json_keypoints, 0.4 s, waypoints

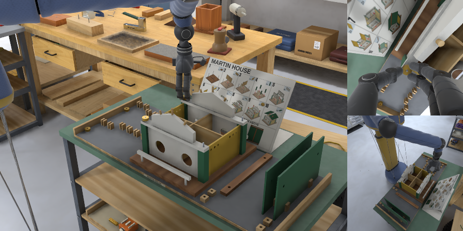R 846 -175 194, -1 -1 -100, -82 -57 1, 12, tips 0 -16 174, 15 19 177, -15 17 177. Base. Camera -241 -1312 968, 58 65 -49, 73 -68 -3
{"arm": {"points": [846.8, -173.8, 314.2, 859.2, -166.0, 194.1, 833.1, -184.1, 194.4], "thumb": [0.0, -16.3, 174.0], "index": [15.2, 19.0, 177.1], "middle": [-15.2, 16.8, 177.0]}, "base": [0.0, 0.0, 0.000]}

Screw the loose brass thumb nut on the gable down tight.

{"arm": {"points": [847.4, -174.7, 314.1, 855.6, -171.3, 194.0, 837.4, -179.6, 194.2], "thumb": [0.0, 9.4, 161.2], "index": [15.2, -3.9, 167.2], "middle": [-15.2, -6.1, 167.0]}}
